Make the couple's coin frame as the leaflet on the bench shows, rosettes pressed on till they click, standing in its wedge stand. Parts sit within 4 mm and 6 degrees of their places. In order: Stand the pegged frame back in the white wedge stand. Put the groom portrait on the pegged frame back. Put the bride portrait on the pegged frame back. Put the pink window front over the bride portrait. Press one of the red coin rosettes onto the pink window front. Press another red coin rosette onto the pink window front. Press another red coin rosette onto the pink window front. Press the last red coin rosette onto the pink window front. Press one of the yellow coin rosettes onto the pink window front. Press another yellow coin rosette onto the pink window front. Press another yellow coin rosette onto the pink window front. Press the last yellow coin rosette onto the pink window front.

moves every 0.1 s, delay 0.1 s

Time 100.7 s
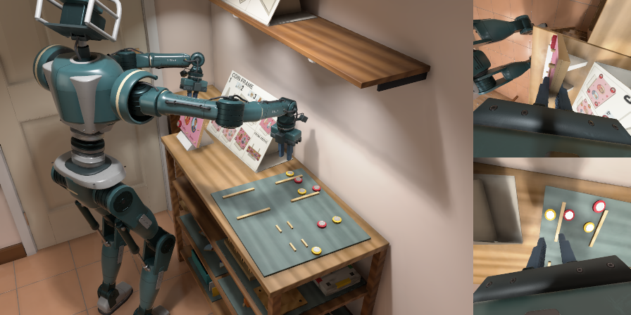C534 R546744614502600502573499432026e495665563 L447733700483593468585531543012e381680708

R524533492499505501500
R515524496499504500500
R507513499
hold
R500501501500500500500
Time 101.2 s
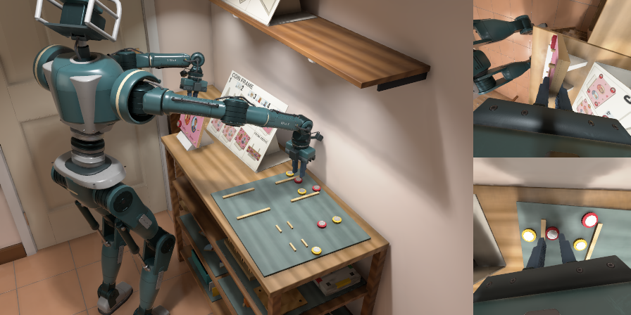C534 R557759610500600500567500425026e498673577 L447733700482593468585531543012e381680708

hold
hold
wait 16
R501505500
R502510500
R501513501500500501500
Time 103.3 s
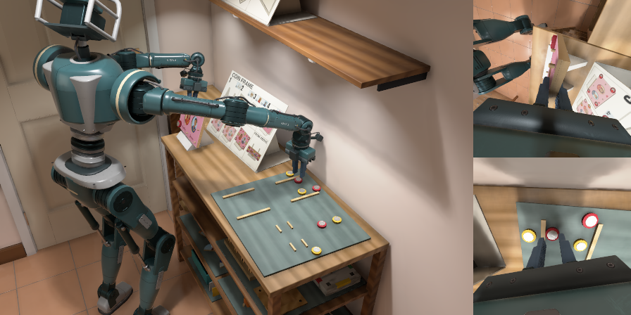C534 R557760610500600500567500425026e498673577 L446733700483593468585531543012e381680708

R501513501
R501510500
R501507500
hold
hold
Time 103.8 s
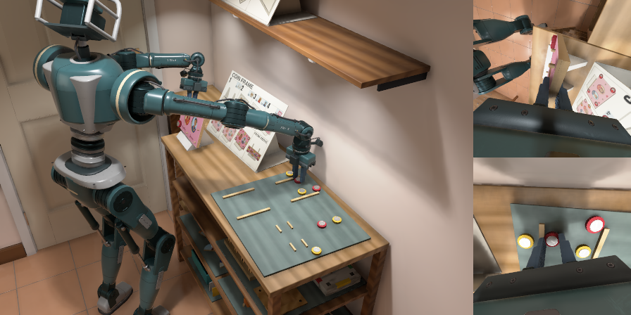C534 R558765610499600500567501425026e498677581 L446733700483593468585531543012e381680708

hold
R500502500500501500474
hold
R500502500500500500500
hold
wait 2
